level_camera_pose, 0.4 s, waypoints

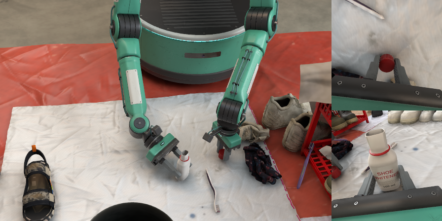R 101 1288 1039, 73 34 -60, -64 1 -77, 47. L 245 1305 1126, 1 100 0, -48 0 88, 30. Camera 1335, 2 70 71, 100 -3 0
R525822510573534440436501423047 L561826532501600500452500588030

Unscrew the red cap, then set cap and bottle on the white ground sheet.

R525823510573534441437501423042 L561826532501600500452500588018
